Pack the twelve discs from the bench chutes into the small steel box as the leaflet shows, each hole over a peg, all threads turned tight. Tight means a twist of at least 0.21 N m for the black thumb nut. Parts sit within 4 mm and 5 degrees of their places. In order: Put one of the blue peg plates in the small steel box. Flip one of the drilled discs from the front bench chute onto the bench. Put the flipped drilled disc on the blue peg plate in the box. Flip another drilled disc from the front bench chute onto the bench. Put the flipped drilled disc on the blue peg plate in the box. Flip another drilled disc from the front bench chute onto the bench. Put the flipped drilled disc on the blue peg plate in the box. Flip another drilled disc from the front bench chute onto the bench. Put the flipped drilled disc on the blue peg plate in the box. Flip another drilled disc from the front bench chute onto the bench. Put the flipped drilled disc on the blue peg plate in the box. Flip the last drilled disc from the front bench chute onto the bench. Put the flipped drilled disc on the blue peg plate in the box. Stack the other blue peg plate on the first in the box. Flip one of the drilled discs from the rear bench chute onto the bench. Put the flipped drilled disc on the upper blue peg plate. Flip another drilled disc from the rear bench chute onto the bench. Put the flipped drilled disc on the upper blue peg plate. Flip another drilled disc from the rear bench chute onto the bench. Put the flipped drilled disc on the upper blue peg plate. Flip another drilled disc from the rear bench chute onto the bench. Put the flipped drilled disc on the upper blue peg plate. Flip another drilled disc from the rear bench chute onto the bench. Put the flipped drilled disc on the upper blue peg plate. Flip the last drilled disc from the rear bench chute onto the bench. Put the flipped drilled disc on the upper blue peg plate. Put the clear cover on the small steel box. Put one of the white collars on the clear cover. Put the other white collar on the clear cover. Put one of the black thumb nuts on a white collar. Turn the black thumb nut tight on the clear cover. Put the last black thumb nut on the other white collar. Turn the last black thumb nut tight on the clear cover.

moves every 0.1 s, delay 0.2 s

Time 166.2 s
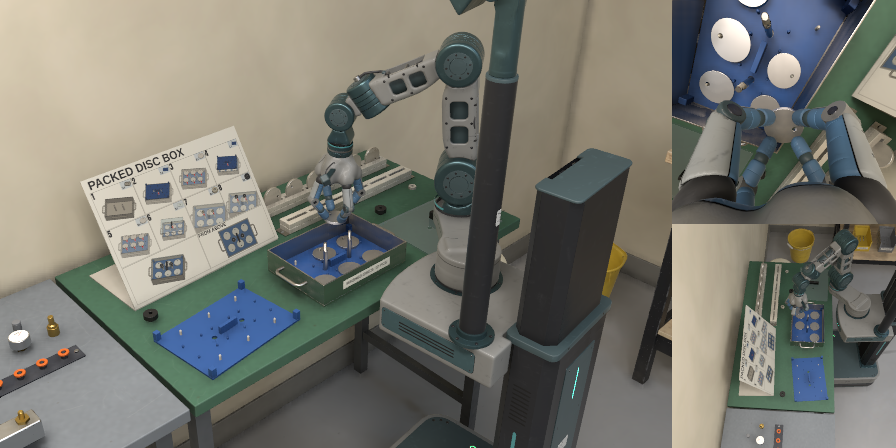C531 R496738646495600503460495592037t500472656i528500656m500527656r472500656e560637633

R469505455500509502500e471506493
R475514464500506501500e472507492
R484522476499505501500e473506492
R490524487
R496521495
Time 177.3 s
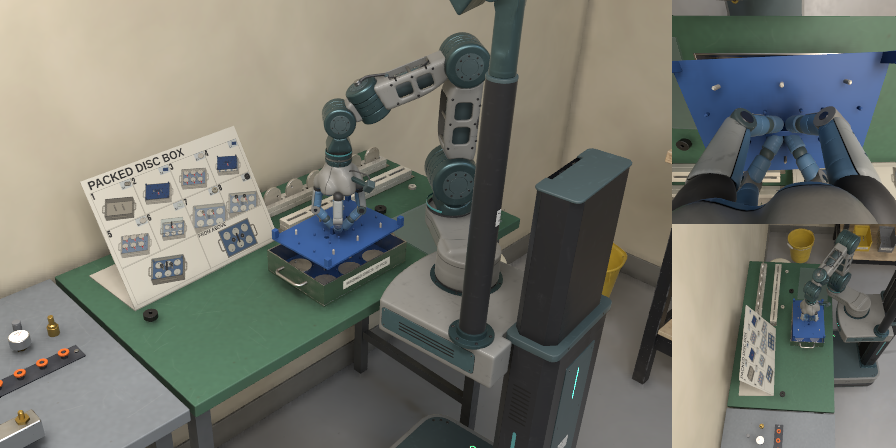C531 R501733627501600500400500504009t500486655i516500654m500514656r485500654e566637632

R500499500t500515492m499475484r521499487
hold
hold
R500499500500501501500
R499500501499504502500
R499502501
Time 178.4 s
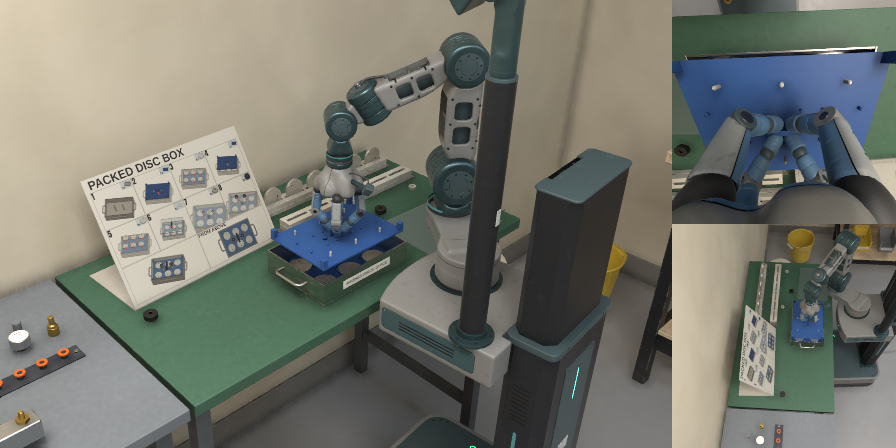C531 R500735627498600499400499508009t500486656i516500654m500514656r485500654e565637632

R500505500
R500505500
R500505500
R500505500
R500505500
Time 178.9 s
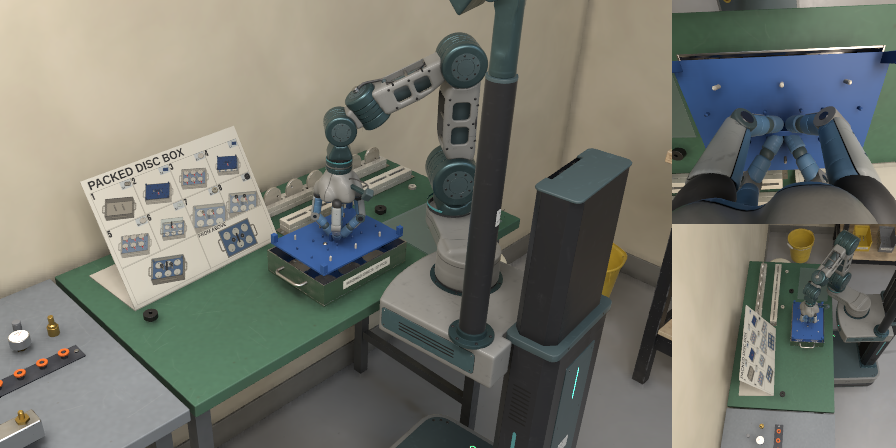C531 R500738627498600499400499508009t500486656i516500654m500514656r485500654e564637632

R500505500
R500505500
R500505500
R500505500
R500505500t500514492i479499487m499475483r521499486
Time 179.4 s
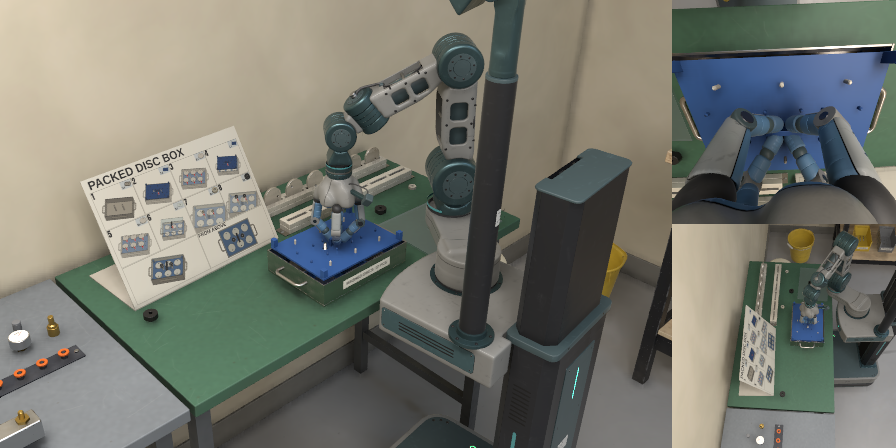C531 R500741627499600499400499508009t500486656i516500654m500514656r485500654e562637632

R500505500i479499487m499475483r521499486
R500505500i479499487m499475484r521499487
R500505500
R500505500
R500505500
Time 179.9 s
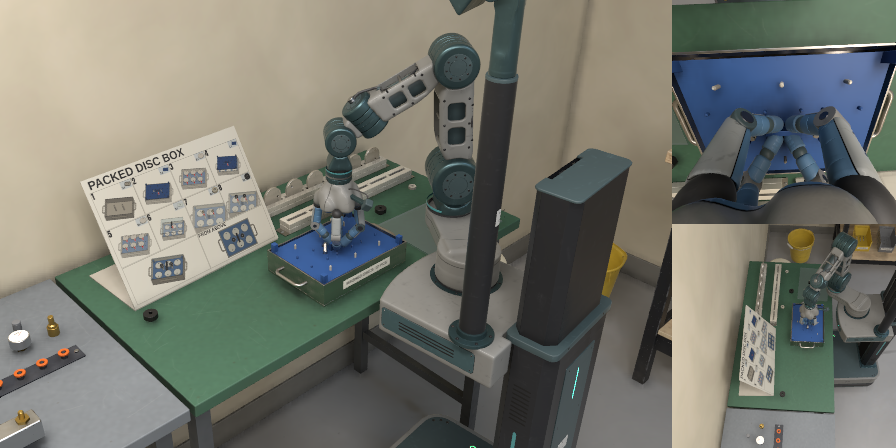C531 R500744627498600499400499508009t500486656i516500654m500514656r485500654e560637631

R500505500
R500505500
R500505500
R500505500i479499487m499475484r521499487
R500504500i479499487m499475484r521499487
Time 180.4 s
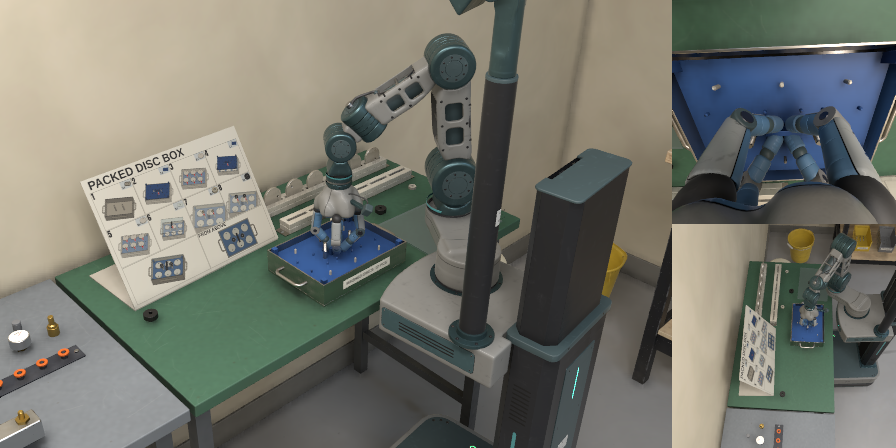C531 R500747627498600499400499508009t500486656i516500654m500514656r485500654e558637631

Ri479499487m499475484r521499487
Ri479499487m499475483r521499487
Ri479499487m499475483r521499487
Ri479499487m499475484r521499487
R500501500t500509496i487499493m499484491r513499493
Rt500501499i498500499m500497499r502500499
Rt500498500i502500500m500502500r498500500
Rt500497500i503500500m500503500r497500500
hold
Ri501500500r499500500
hold
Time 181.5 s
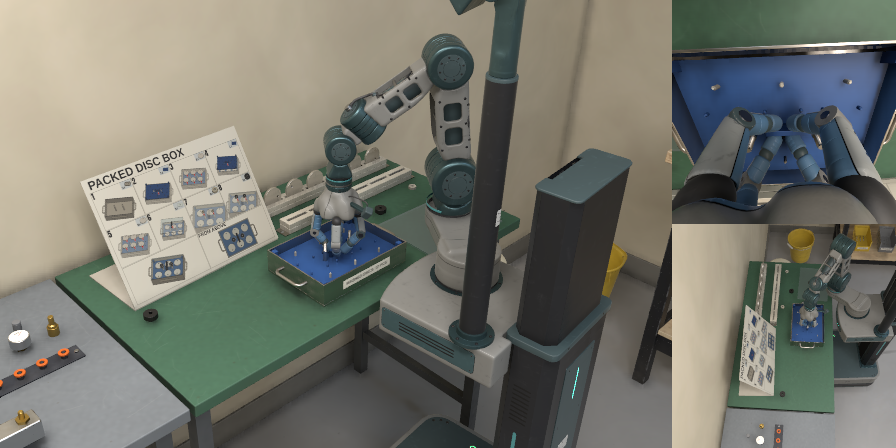C531 R500749627498600499400498508014t500483656i518500654m500516656r483500654e557637631

hold
R500496500
R500487500
R499476503
R494465510i499500500r501500500
R487465521t500497500i500500501m500504500r499500501
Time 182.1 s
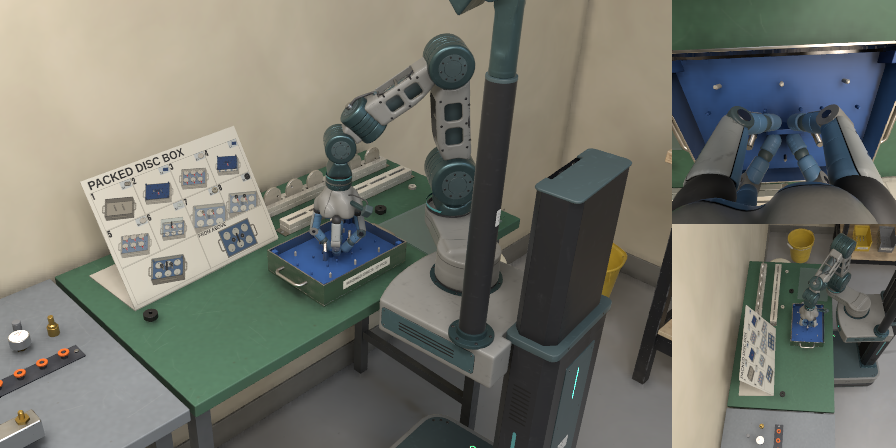C531 R500745627498600499400498508017t500482656i519500655m500518656r481500654e560637631

R478478534t500496501i502500502m500504501r497500502
R472492544501499499500i503500502m500504501
R469501548t500498501i503500502m500503501r497500502e466507512
R469504548
R470505548500499500500r498500501
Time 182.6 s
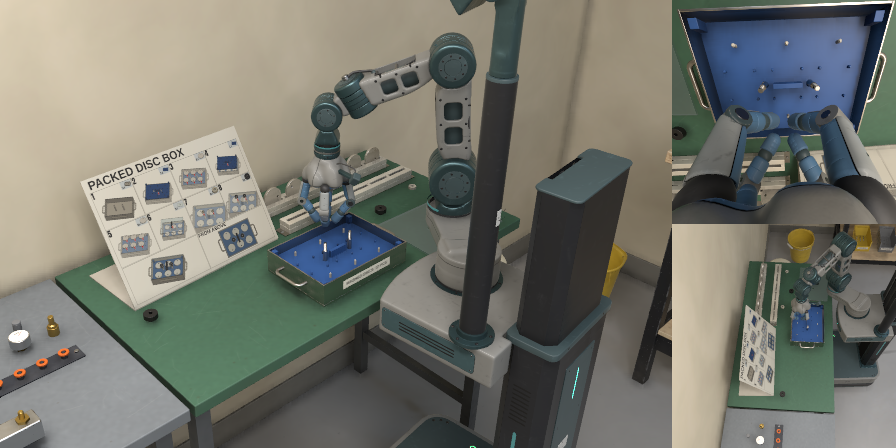C531 R492733640499600499400499508023t500478657i521500656m500521657r480500656e557637633

R468504548
R469504548
R470504548
R469505548501499501500
R469505547
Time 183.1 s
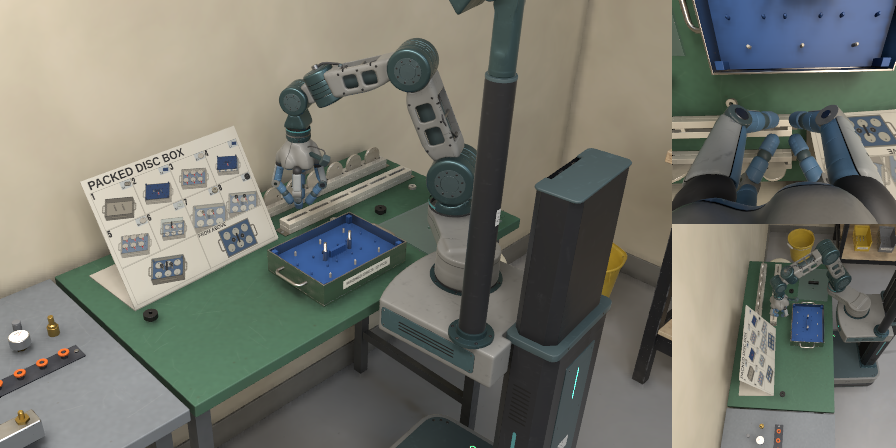C531 R476735665500600498400500506026t500478657i522500657m500523657r477500657e539644642

R470504545
R474504540
R481506529502499500500
R489505517
R495503507501500501500
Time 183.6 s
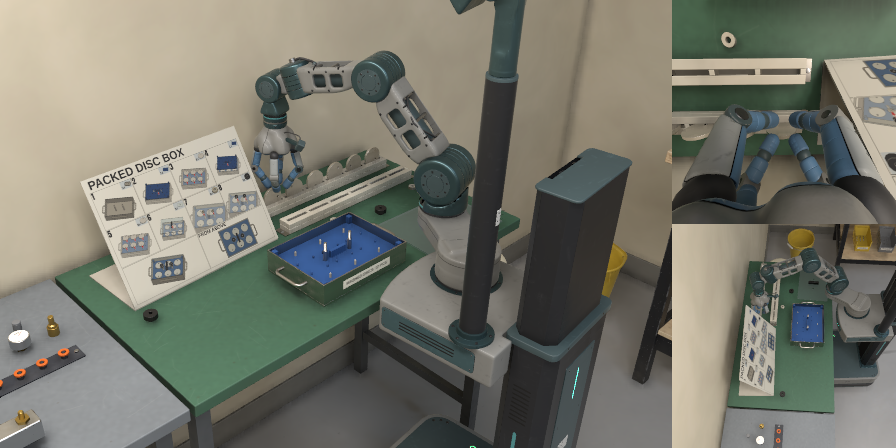C531 R460737690500600498400500505026t500478657i522500657m500523657r477500657e519656656

R498501502
hold
hold
hold
hold
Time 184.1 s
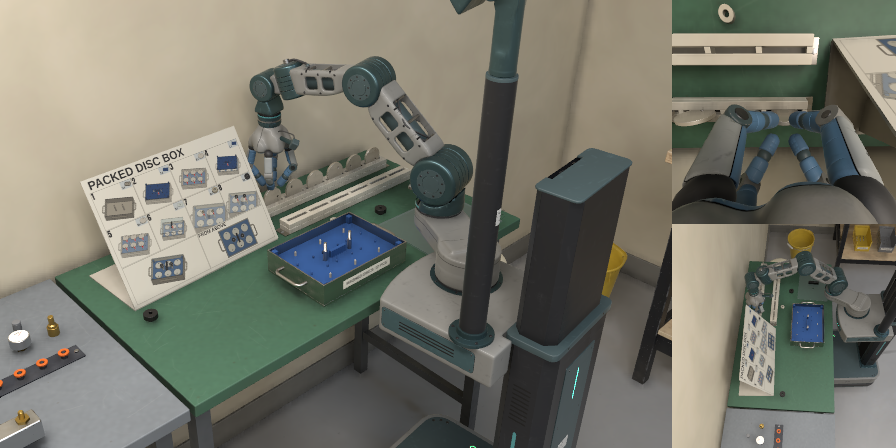C531 R458739693499600499400499505026t500478657i522500657m500523657r477500657e518658656

R500507500t500499500i501500500m500501500r499500500
R500514499501500499500
R500518499
R500516500
R500509500
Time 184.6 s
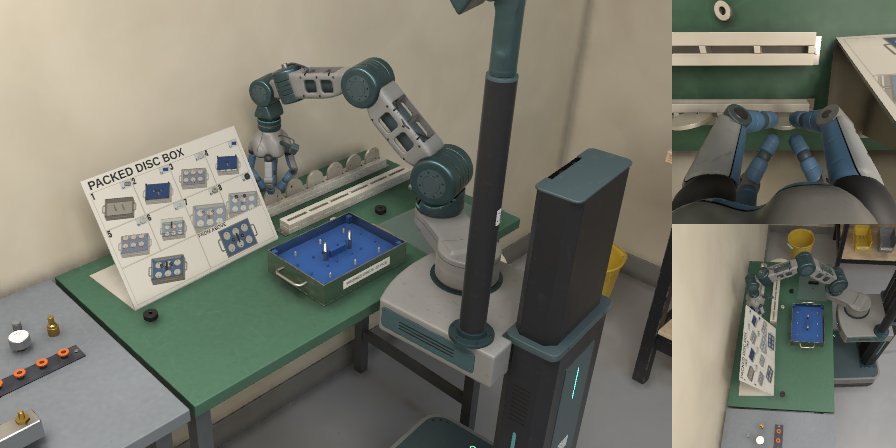C531 R458742693500600500400500504028t500477657i523500657m500523657r477500657e517658656

R500503500
hold
hold
Rt500504500i495500500m500495500r505500500
hold
Rt500504500i495500500
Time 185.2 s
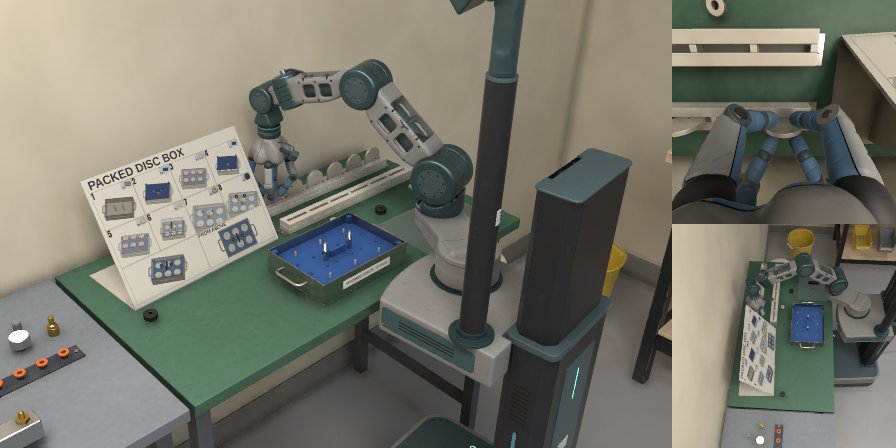C531 R458746693500600500400500505028t500477657i523500657m500523657r477500657e516659657

Rt500504500i495500500m500495500r505500500
Rt500504500i495500500m500495500r505500500
Rt500504500i495500500m500495500r505500500
Rt500501500i499500500m500499500r501500500
Rt500504498i492500496m500493496r507500496
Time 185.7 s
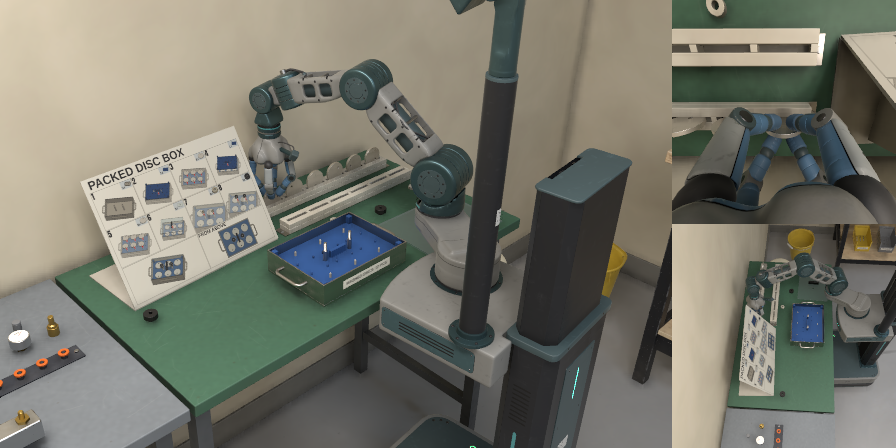C531 R458746693500600500400500505015t500483657i517500658m500517658r483500658e516659657

Rt500508495i486500492m500486492r514500492
Rt500511494i481500489m500482490r518500490
R500498500r516500491
R501490500t500509495i483500490
R506482501e511495498
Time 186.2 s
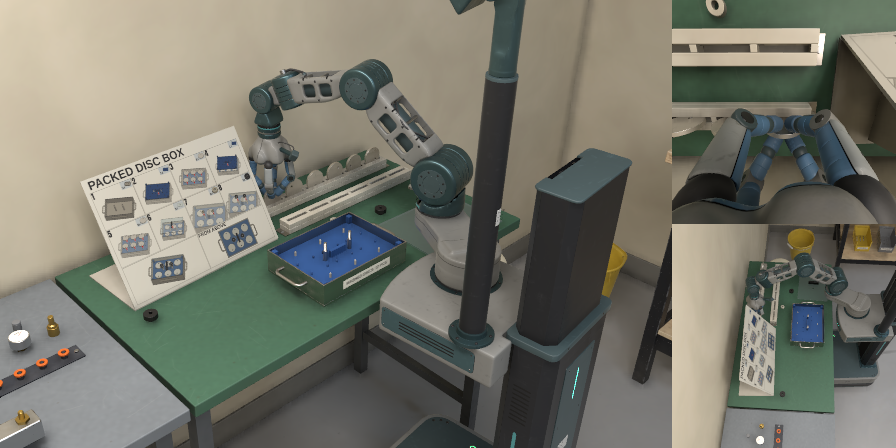C531 R458746693500600500400500505010t500485656i514500657m500514657r486500656e516659657

R523484502503500503500
R541491504505500505500
R553495505506500506500
R555498506506500506500
R556500505506499506500
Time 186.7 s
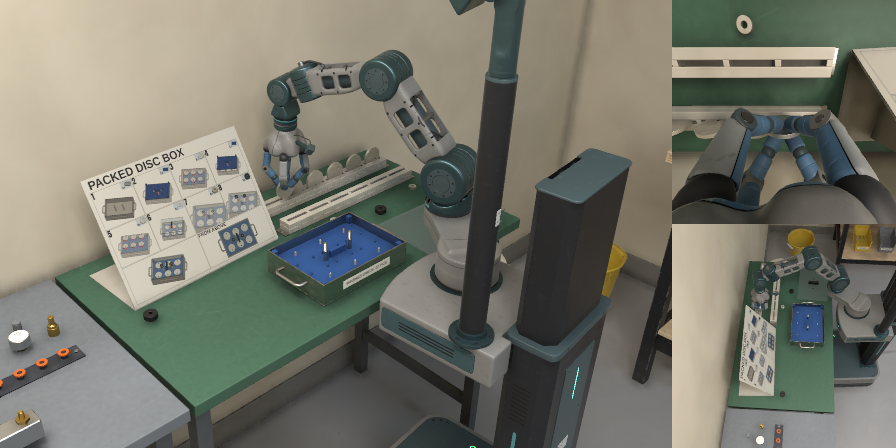C531 R469740694495600506400495505010t500486656i514500657m500514657r486500656e527653654

R556500505507500506500
R556499505507500506500
R556499505506500506500
R556500506506500506500
R556500506506500506500
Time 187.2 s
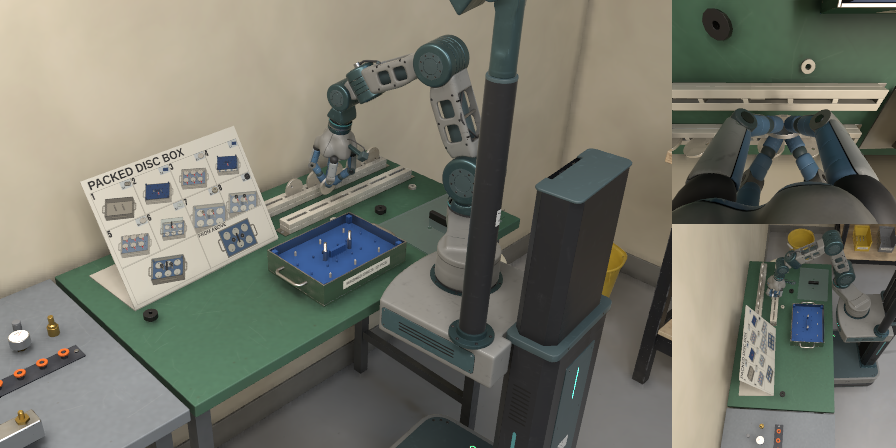C531 R501740698482596519402481502010t500486656i514500657m500514657r486500656e562641645

R556500505507500506500
R555500505507500506500
R554501505506500506500
R552503505505500505500
R542507504505500504500
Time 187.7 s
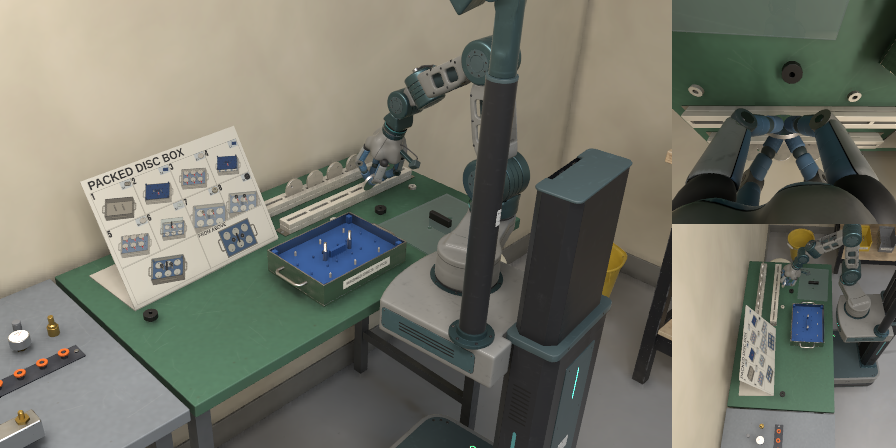C531 R528740701472591530404471499010t500486656i514500657m500514657r486500656e581638637

R529512503504500503500
R517517502502501502500
R511519501e503505510
R506518501e502506511
R503515500
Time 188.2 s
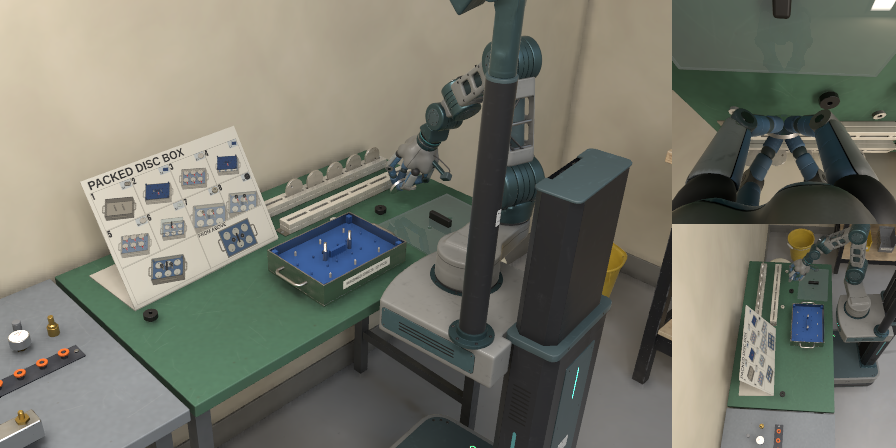C531 R544746703467587536406465498010t500486656i514500657m500514657r486500656e591638633

R500509500
hold
R500500500501500501500
hold
R500500500
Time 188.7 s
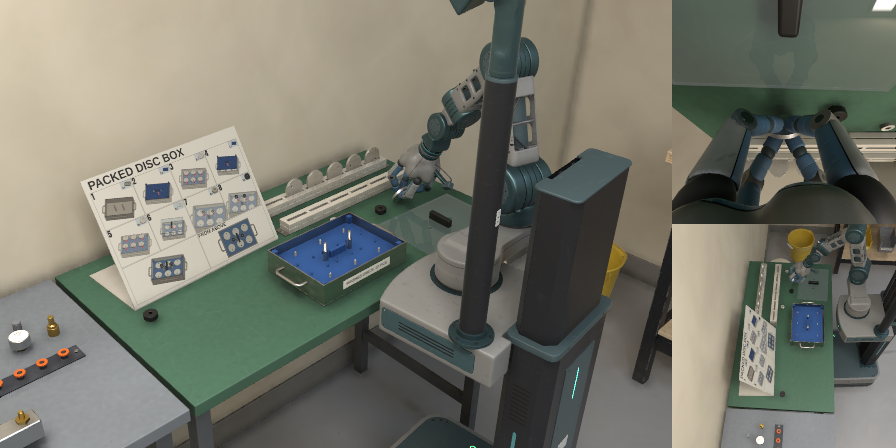C531 R545751703467587536406465498010t500486656i514500657m500514657r486500656e591640638

R500500500499500499500t500506497i487500493m500487493r512500494
R499501501496500497500t500502499i496500498m500496498r504500498
R497502503493500494500t500499500i501500500m500501500r499500500
R496503504492500492500t500497500i503500500m500503500r497500500
R496504505491500491500t500495500i505500500m500505500r495500500
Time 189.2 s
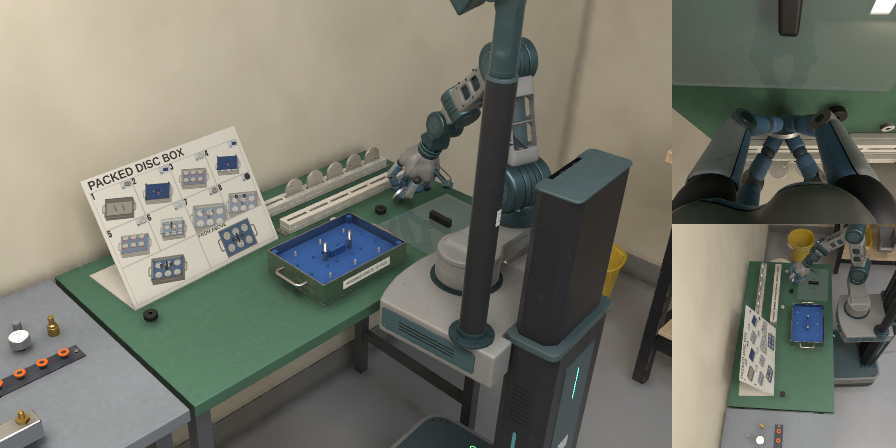C531 R545751703469589534406467499011t500485656i515500657m500515657r485500657e590640638

R495505505491500491500t500481501i519500500m500519500r481500500
R496504505491500492500t500473500i528500499m500527499r472500499
R496504504491500492500t500481501i520500500m500520500r480500500
R496503504491500492500t500492500i509500500m500509500r491500500
R495504504491500491500t500500501r499500501
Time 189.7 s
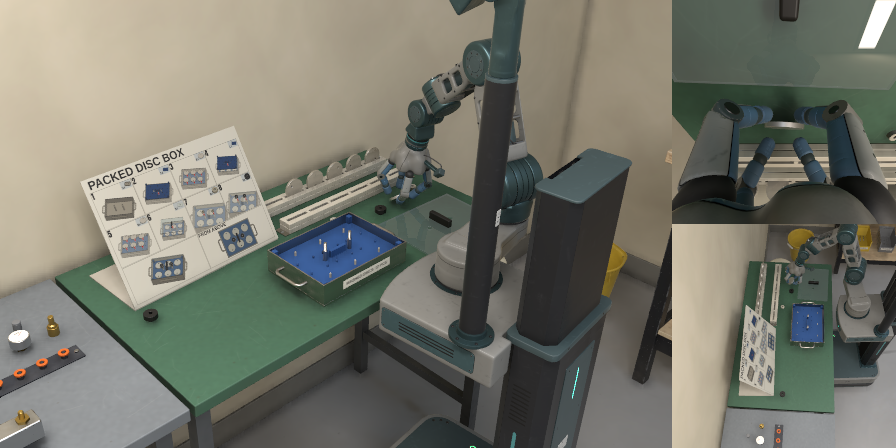C531 R544753705484597517401483503061t500459657i539500657m500539657r461500657e581643647

R496504504491500491500
R496504504492500492500t500501500
R497503504493500493500
R498502502495500496500
hold
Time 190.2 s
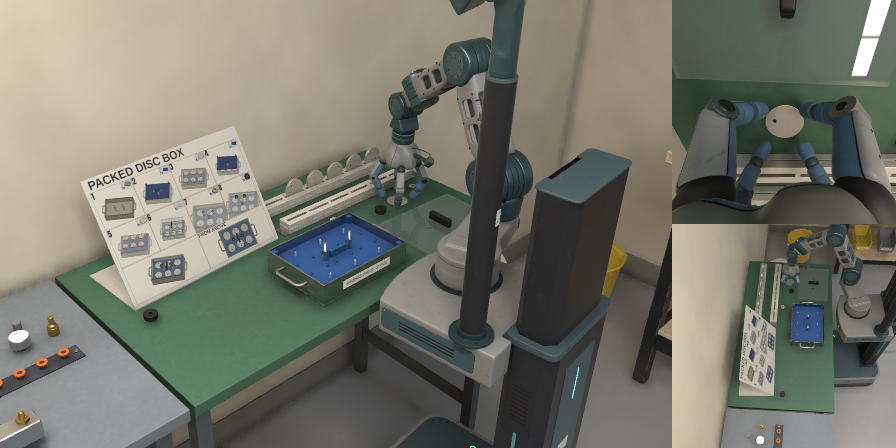C531 R542755707497600503400497505062t500459657i541500657m500541657r460500658e574646655

hold
hold
hold
R500502499501494499500t500505500i495500500m500496500r505500500
R501503498501488499500
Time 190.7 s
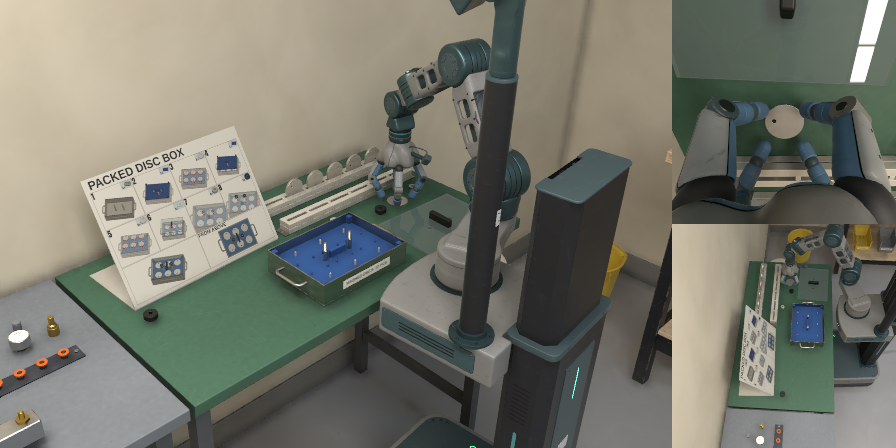C531 R542756707500600500400500505062t500459657i541500657m500541657r460500658e571647658

R501505498500489500500m500496500
R501506499500494500500i497500499r504500499
R501504499t500506498i491500497m500491498r510500497
R500501499500499500500t500502499i497500499m500498499r503500499
Rt500499501i501500501m500500501r498500501
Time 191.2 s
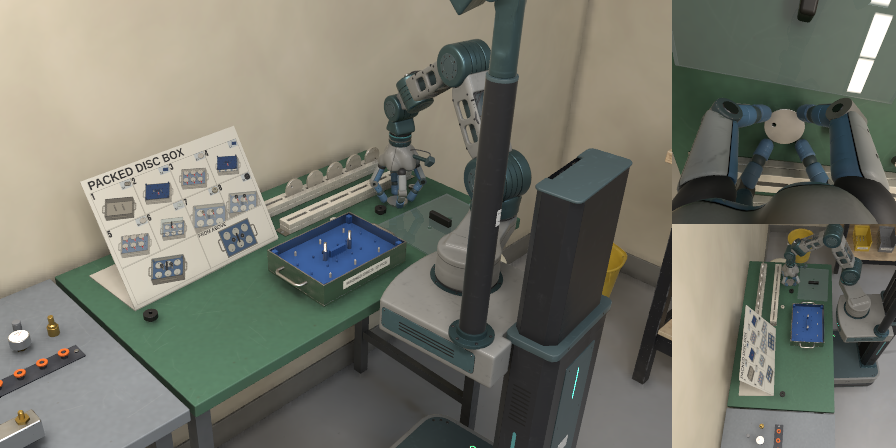C531 R542758706501600500400501491053t500465657i535500657m500536657r465500657e571647658

hold
Rt500502501i499500501r502500501
Rt500505500i502500501m500501500r499500500
Rt500501500i499500500m500499500r501500500
Rt500503498i495500498m500493498r506500498
Rt500504498i491500497m500490497r509500497
hold
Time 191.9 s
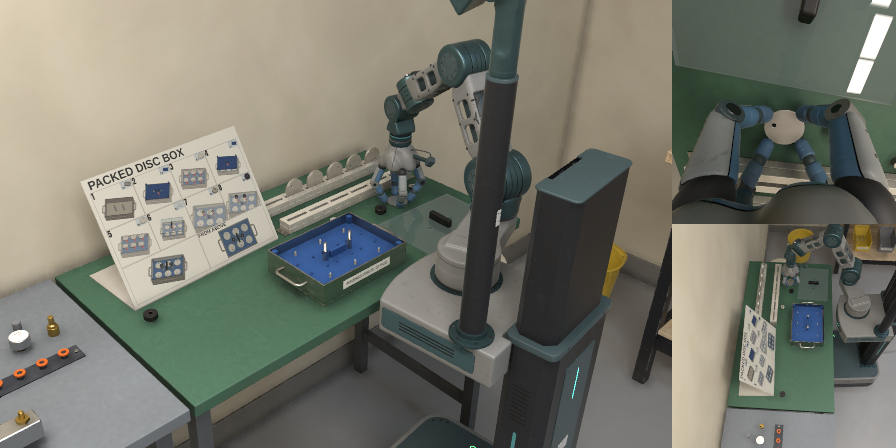C531 R542758706500600500400500490050t500467658i535500657m500535658r466500658e571647658

R500500500t500504499
Rt500504499i496500499m500495499r505500499
R500500500t500504499i495500499m500495499r506500499
Rt500504499i494500498m500493498r507500498
R500498500i493500498r508500497
R500489500
R500478499500501500500
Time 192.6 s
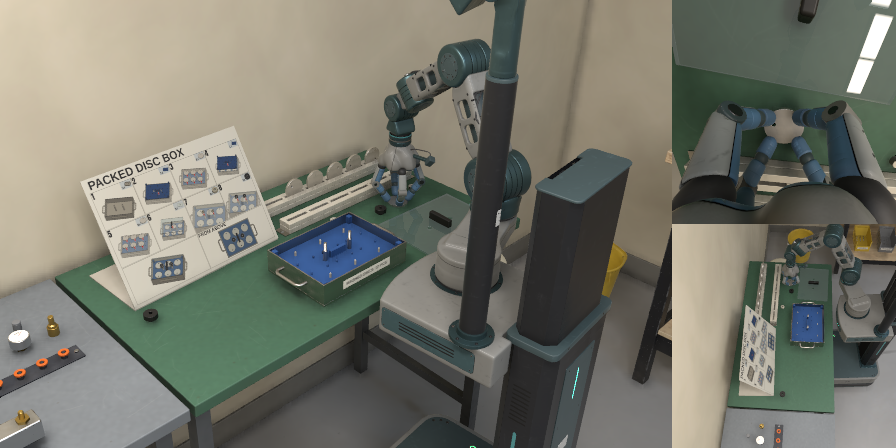C531 R542757706500600500400500490037t500472656i528500656m500528656r472500656e571647657

R498467492500504500500
R495461483500509500500i493500497m500493497
R491470468500518500500
R487485454500525500500
R485495447499528500500
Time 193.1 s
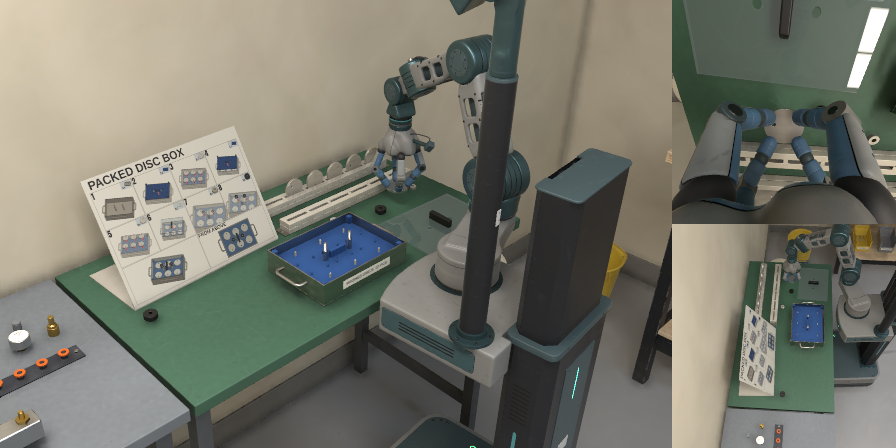C531 R541743701500600501400500500037t500472656i528500656m500528656r472500656e574643650

R485498445499529500500
R486500445499529500500
R486501445499529500500
R485501445499529500500
R485500445499529500500
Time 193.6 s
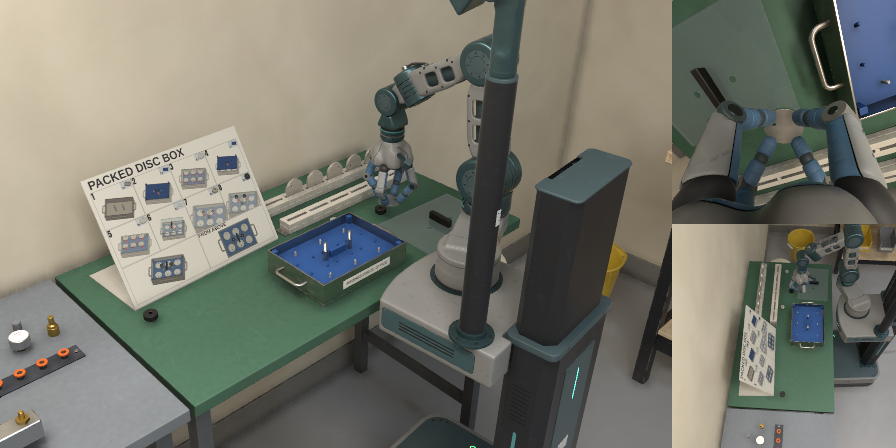C531 R533741671500600501416500554037t500472656i528500656m500528656r472500656e581637632

R485500445499530500500
R486500445499529500500
R486501447499528500500e501499501
R487501451499526501500e496499499
R490505464499519501500e491498497
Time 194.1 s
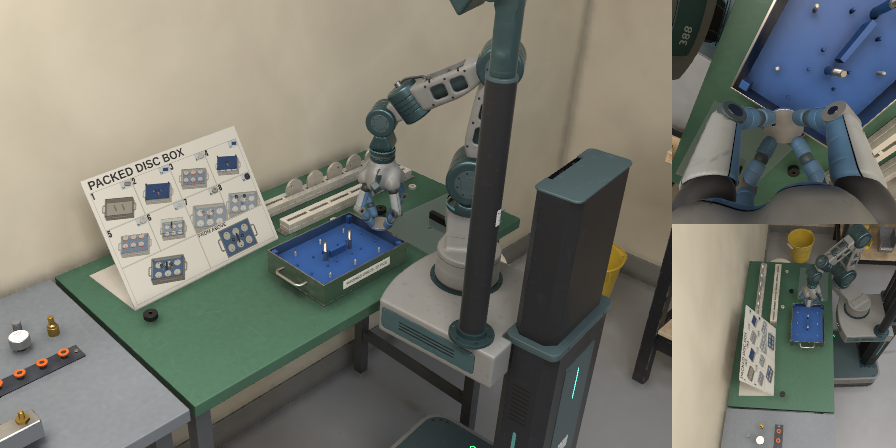C531 R526741645501600501450499587037t500472656i528500656m500528656r472500656e585638629

R496509479499511500500
R499509486
hold
hold
hold
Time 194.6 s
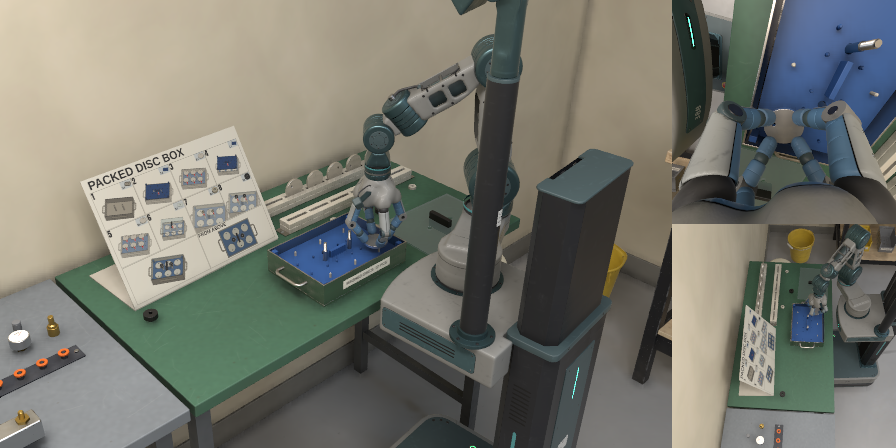C531 R522743631501600501473499596037t500472656i528500656m500528656r472500656e581637629

hold
hold
hold
hold
hold
hold
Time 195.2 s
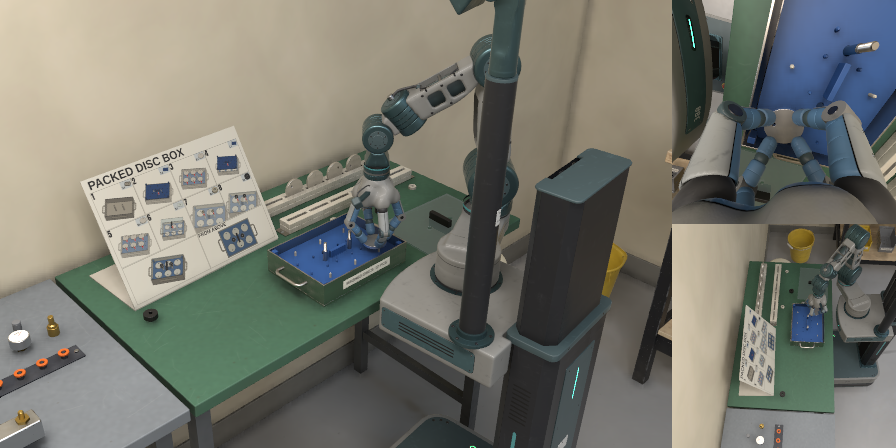C531 R522743632500600500472500596037t500472656i528500656m500528656r472500656e581637629

R500501500499498501500
R500503500
R500504501499499500500
R500505500
R500506500
R500506500
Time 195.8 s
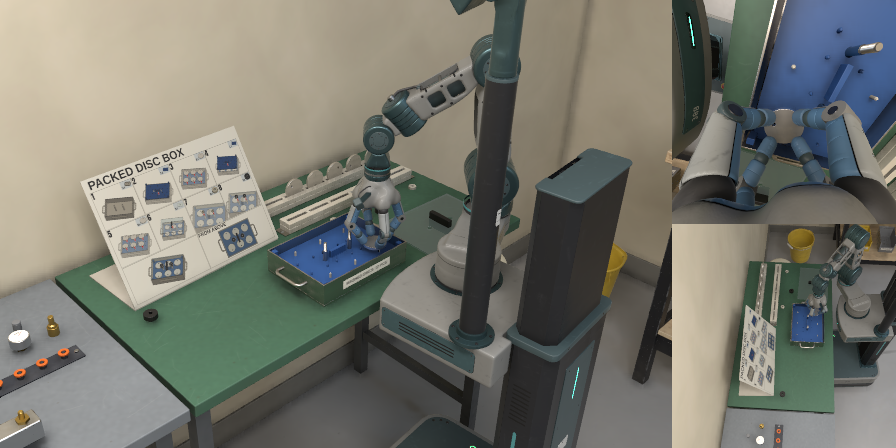C531 R522745632500600499471501596037t500472656i528500656m500528656r472500656e581637629

R500506500
R500506500
R500504500
hold
R500501500
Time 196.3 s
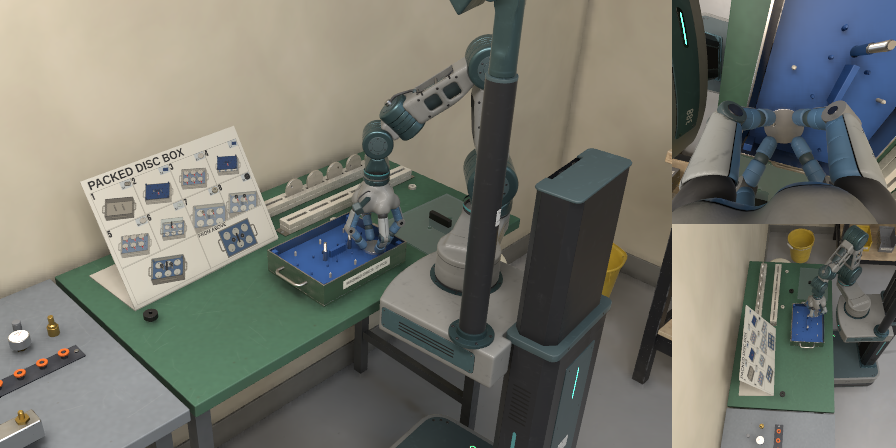C531 R522748632500600499470501596037t500472656i528500656m500528656r472500656e578637629

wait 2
Rt500503499i494500498m500494498r506500498
Rt500499500i499500500m500499500r501500500
Rt500496501i504500501m500504501r496500501
Rt500495502i505500502m500505502r495500502
Ri506500502m500506502r494500502
Ri506500502m500506502r494500502
R500495501m500506502r494500501
R500485501i501500500r496500501
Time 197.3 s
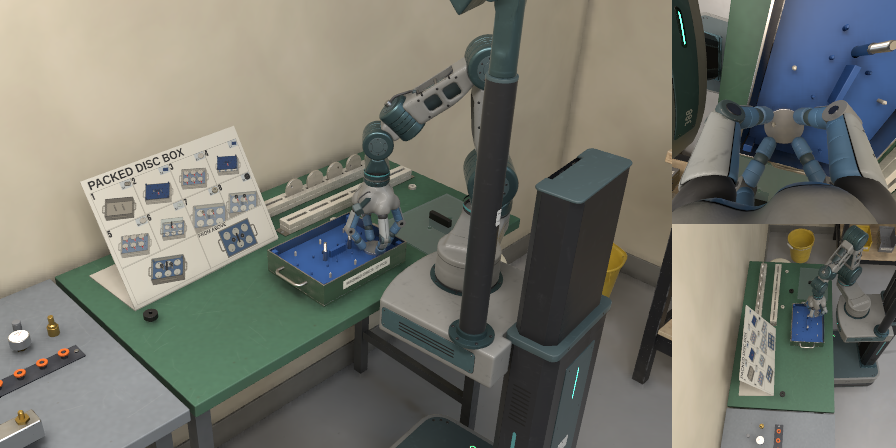C531 R522748632500600499470501596045t500467658i532500657m500531657r469500657e578637629

R495475507i499500500m500501500r499500500
R488468517500502500500m500499500r502500500
R480474529500504500500
R474486539500505500500m500498500
R469496544500506499500
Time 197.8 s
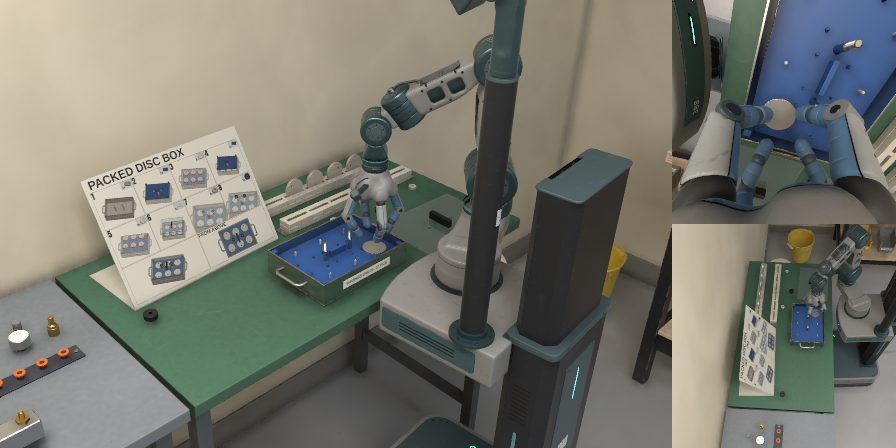C531 R519737637499600499472501596048t500467658i534500658m500535658r466500658e581637630

R468500546501506499500
R468501546501506500500
R469501546501507501500
R468501547501507501500
R468500546501506500500
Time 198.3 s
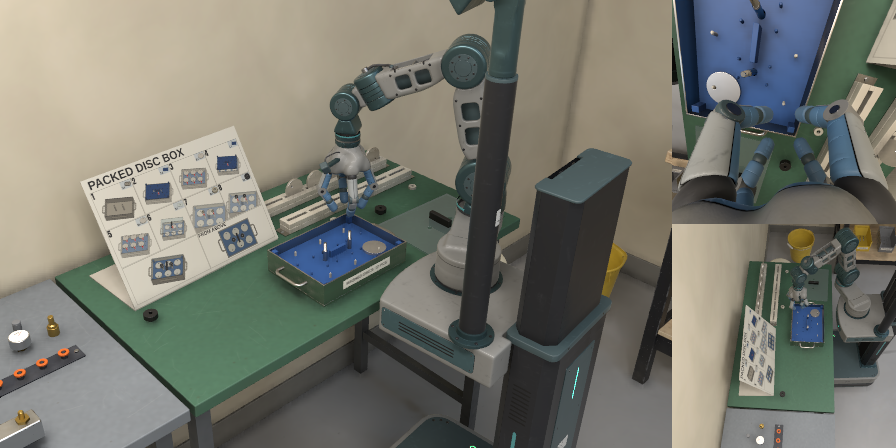C531 R503735660500600498483502598047t500467658i533500658m500533658r467500658e562640638

R468500546501506500500e466517524
R468501546502506500500e468519523
R469501546502507501500
R468501546501507501500
R469501545501506500500
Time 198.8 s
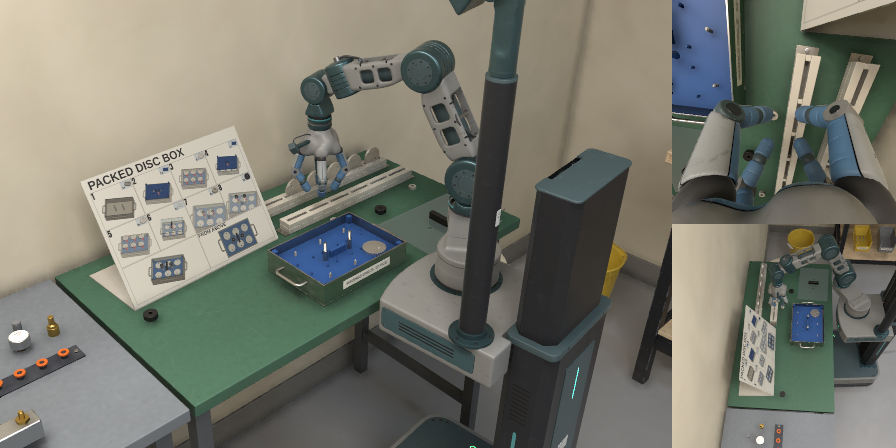C531 R487735684501600499494501600047t500467658i533500658m500533658r467500658e544649651

R471501542501506500500
R477505532501504501500
R485511519501502501500
R493511509
R498505503501501500500
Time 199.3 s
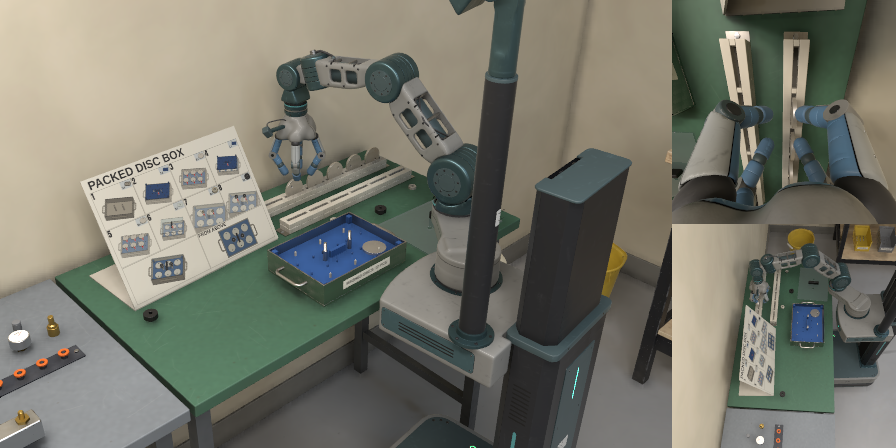C531 R473736705500600499504501600047t500467658i533500658m500533658r467500658e529659663

hold
hold
hold
R499508499t500506500i494500500m500494500r506500500
R499515498501499501500
